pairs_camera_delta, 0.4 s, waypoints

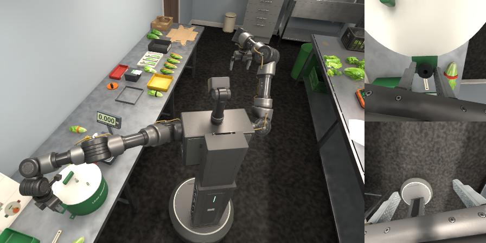R 403 -379 1442, -2 68 73, 99 -7 9, 110. L -581 396 949, -2 68 73, 86 39 -34, 38. Base. Camera 1146, 2 -68 -73

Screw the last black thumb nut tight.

R: position x=+0 y=+0 z=+0 | L: rotation rx=+0.1 ry=-4.6 rz=-4.9 grip=-38 | base forward=+0 left=+0 turn_left=+0.0
